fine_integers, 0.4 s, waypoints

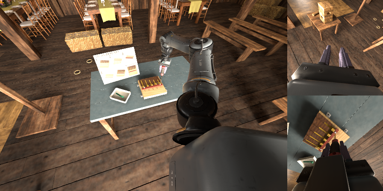R 117 -826 217, 0 0 -100, -97 24 0, 31. L 391 705 267, 75 -24 -61, -30 -95 0, 30. Head -81 53. Camera 172 -73 820, 10 -59 -80, -99 -16 0
11687,-82618,21650,-19307,24760,-28,3149,39125,70499,26693,26767,-4076,13087,2980,-14110,9252

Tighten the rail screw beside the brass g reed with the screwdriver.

12207,-82489,22059,-27992,14195,-9,44,39148,70539,26735,26762,-4099,13088,2980,-14106,9251
